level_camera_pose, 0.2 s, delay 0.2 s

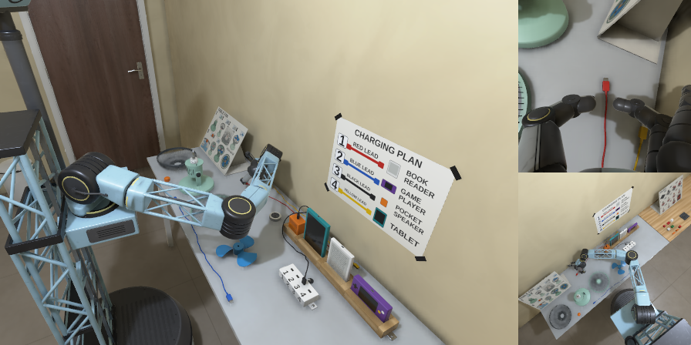R -32 880 1402, -37 78 50, 68 -14 72, 26, tips 0 -26 158, 30 125 156, 0 23 160, -30 125 157. Base. Camera 940, 1 52 86, 100 -2 0
R492720601463578550568486572026t500500500i500500500m500500500r500500500 B500500500

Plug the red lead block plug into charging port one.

R490726606461578549565486574026i500501500r500499500
